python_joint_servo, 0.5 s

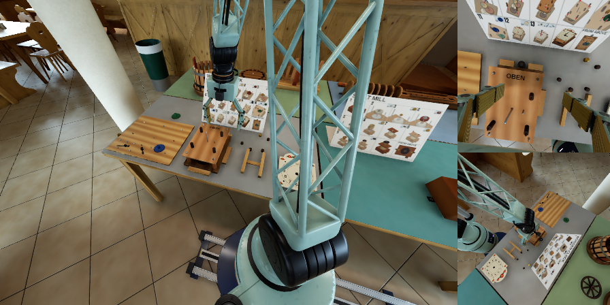R joints 12 24 124 2 33 32, 608 -118 142, -1 2 -100, -72 -69 -1, 152. Torso joints 36. Base. Head -30 50. Camera 46 172 671, 55 -32 -77, -50 -87 0
arm.servo_j([0.214, 0.414, 2.158, 0.039, 0.583, 0.556])
arm.gripper.move(0.152)
torso.move(0.036)
base.move(0.000, 0.000, 0.000)
head.move(-0.520, 0.881)

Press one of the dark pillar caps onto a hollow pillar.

arm.servo_j([0.359, 0.420, 2.228, 0.001, 0.501, 0.447])
